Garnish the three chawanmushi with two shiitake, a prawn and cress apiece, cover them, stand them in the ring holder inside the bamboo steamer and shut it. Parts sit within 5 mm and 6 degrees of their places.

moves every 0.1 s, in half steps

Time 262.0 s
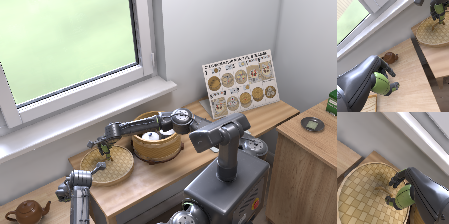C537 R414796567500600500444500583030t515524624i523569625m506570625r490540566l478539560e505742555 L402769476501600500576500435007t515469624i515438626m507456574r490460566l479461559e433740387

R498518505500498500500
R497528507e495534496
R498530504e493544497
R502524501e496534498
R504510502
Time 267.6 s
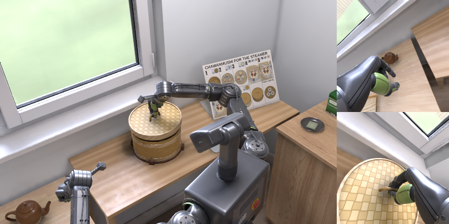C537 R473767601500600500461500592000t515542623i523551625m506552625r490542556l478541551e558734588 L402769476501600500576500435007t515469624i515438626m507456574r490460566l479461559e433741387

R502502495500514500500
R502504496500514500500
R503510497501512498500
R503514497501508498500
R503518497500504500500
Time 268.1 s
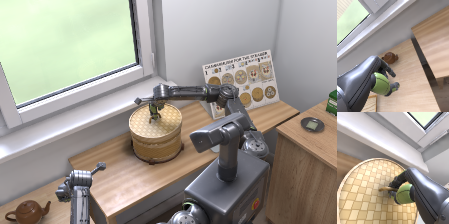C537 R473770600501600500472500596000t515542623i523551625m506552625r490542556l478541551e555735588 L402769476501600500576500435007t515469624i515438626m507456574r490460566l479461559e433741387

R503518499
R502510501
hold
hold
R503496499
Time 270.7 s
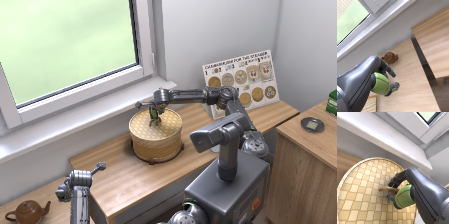C537 R473775600500600499473501596024t514528624i524567626m506567625r490542559l478540554e555737588 L402769476501600500576500435007t515469624i515438626m507456574r490460566l479461559e433741387

Rm500504500r500499504l500500502
Rt501498500r500500504l500500502
Rr500500502
Rr500499503l500500502
R503492499r500500502
R503472499r500500502l500500502
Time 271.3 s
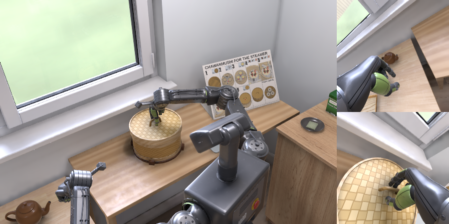C537 R473774600500600499473501596029t515525624i524569626m506569625r490541566l478540558e555737588 L402769476501600500576500435007t515469624i515438626m507456574r490460566l479461559e433741387

R509454495502496501500
R530444483502482501500l501499502
R556448468500468500500
R579468457500454500500
R591490449500446500500e611516506
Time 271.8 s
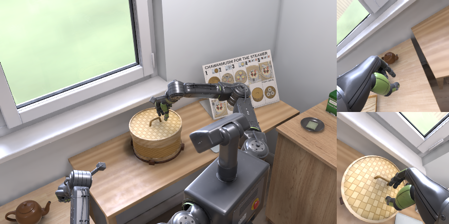C537 R486763592499600501448499585029t515525624i524569626m506570625r490541566l479539560e568735589 L402769476501600500576500435007t515469624i515438626m507456574r490460566l479461559e433741387

R594504448500444500500e615520497
R580512453500450500500e603524491
R551526470500468500500
R524534487498486499500
R507522494
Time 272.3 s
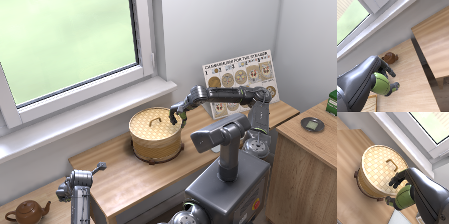C537 R500769584499600501424499565029t515525624i524569626m506570625r490541566l479539560e590741588 L402769476501600500576500435007t515469624i515438626m507456574r490460566l479461559e433741387

hold
R502498501500500500500
R502498501
R506498501t500492500i500508499m500508500 Lt500507500i499492500
R520492505t500485500i500516499m500515500 Lt500514500i499485500
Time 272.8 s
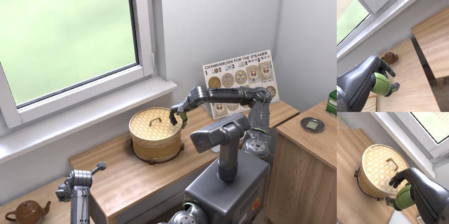C537 R501769584500600500424499565037t515521624i524573625m506574625r490541566l479539560e591741588 L402769476501600500576500435012t515472624i515434626m507456574r490460566l479461559e433741387

R540486509i500514500
R563478515
R579472520
R582470522
R577474519t500499500
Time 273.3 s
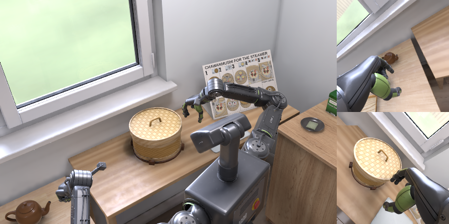C537 R520762589499600500424499565059t515510624i524584626m506584625r490541566l479539560e607744582 L402769476501600500576500435029t515483624i514423626m507456574r490460566l479461559e433741387

R560480514
R539486511
R517492506
hold
hold
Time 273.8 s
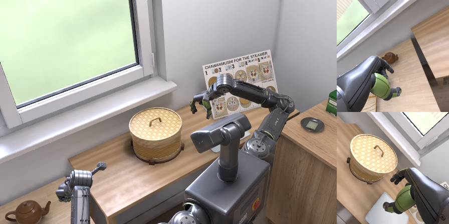C537 R527760591499600500424499565060t515509624i524584626m506584625r490541566l479539560e614746579 L402769476501600500576500435029t515483624i514423626m507456574r490460566l479461559e433741387

hold
hold
hold
hold
hold
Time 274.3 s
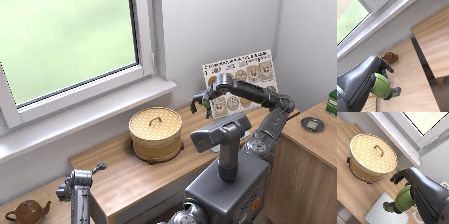C537 R527760591500600500424499565060t515509624i524584626m506584625r490541566l479539560e614746579 L402769476500600500576500435029t515483624i514423626m507456574r490460566l479461559e433741387

hold
hold
hold
hold
hold
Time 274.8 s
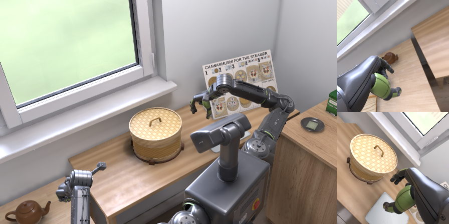C537 R527760591500600500424499565060t515509624i524584626m506584625r490541566l479539560e614746579 L402769476501600500576500435029t515483624i514423626m507456574r490460566l479461559e433741387

done
